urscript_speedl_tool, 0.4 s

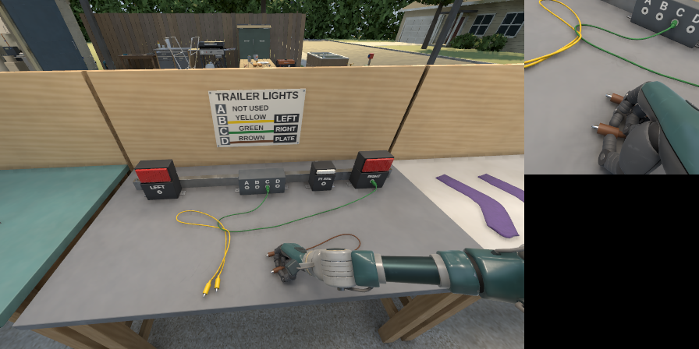R 47 593 296, -40 91 -10, -28 -1 96, 2, tips 18 33 106, 19 58 107, 7 44 69, -10 40 61, -21 39 56. Base. Camera 591, 0 60 80, 100 0 0

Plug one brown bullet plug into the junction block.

speedl(in_tool([0.008, 0.001, -0.020, -0.02, -0.01, 0.11]), a=5)
rq_move(255)
set_thumb([-0.001, 0.010, -0.003])
set_index([0.001, -0.009, -0.003])
set_middle([0.000, 0.000, -0.010])
set_ring([0.000, 0.002, -0.005])
set_little([-0.001, 0.003, -0.006])
set_base([0.000, 0.000, 0.000])
